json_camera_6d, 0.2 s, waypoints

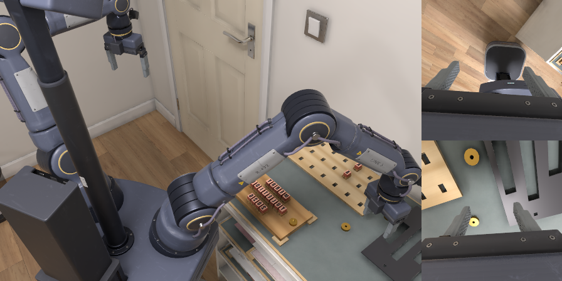R 463 226 1057, 5 73 69, 38 62 -68, 73. L -257 -227 1214, 5 73 68, 91 25 -33, 110. Base. Camera 984, -5 -73 -68
{"right": {"position": [0.463, 0.226, 1.057], "rotation": [0.924, -0.293, 0.246, 0.380, 0.623, -0.684], "gripper": 0.073}, "left": {"position": [-0.257, -0.227, 1.214], "rotation": [0.409, -0.640, 0.651, 0.911, 0.245, -0.332], "gripper": 0.110}, "base": [0.000, 0.000, 0.000]}

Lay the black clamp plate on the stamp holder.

{"right": {"position": [0.511, 0.240, 1.044], "rotation": [0.822, -0.423, 0.381, 0.567, 0.543, -0.619], "gripper": 0.073}, "left": {"position": [-0.258, -0.227, 1.214], "rotation": [0.409, -0.640, 0.650, 0.911, 0.246, -0.332], "gripper": 0.110}, "base": [0.000, 0.000, 0.000]}
